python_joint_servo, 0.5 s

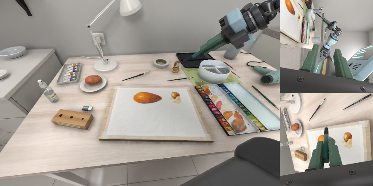R joints 95 78 -29 106 -80 82 50, 527 -405 256, 52 40 -76, -21 -80 -57, 11. L joints 91 107 -50 135 9 43 -12, 364 241 312, 26 -96 -6, -19 -11 98, 32. Torso joints 274. Base. Head -21 45. Camera 229 -29 437, 66 -25 -71, -36 -93 0
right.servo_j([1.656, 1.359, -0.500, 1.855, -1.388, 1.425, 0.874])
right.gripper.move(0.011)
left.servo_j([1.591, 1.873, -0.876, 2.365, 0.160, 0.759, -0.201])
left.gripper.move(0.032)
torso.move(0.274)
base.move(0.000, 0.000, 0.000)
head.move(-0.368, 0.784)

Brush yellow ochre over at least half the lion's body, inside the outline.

right.servo_j([1.865, 1.249, -0.647, 1.587, -1.754, 1.700, 0.744])
right.gripper.move(0.000)
left.servo_j([1.592, 1.873, -0.874, 2.364, 0.160, 0.760, -0.199])
